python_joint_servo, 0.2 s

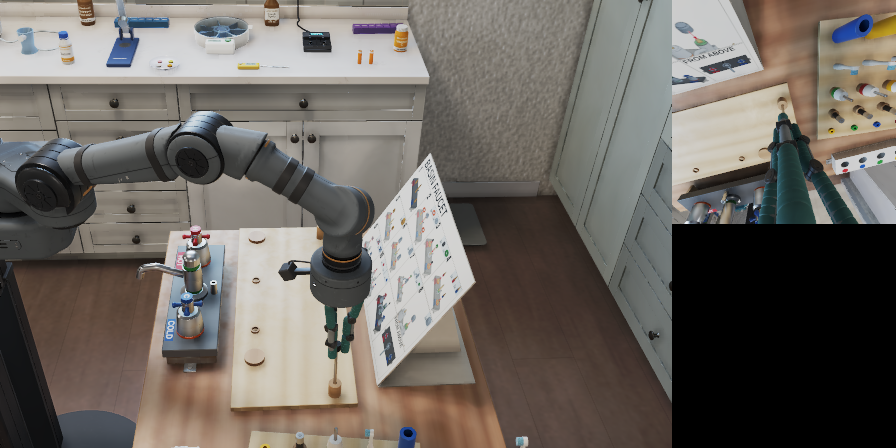R joints 43 -25 61 55 -21 75 -68, 640 -266 137, 0 0 -100, 47 -88 0, 15. Torso joints 868. Base. Camera 532 -1168 1093, 9 79 -60, 100 -8 4
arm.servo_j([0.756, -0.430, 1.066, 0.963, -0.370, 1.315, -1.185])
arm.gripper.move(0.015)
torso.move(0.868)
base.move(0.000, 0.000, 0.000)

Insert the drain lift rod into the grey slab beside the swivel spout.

arm.servo_j([0.748, -0.421, 1.028, 0.964, -0.386, 1.360, -1.202])
arm.gripper.move(0.007)
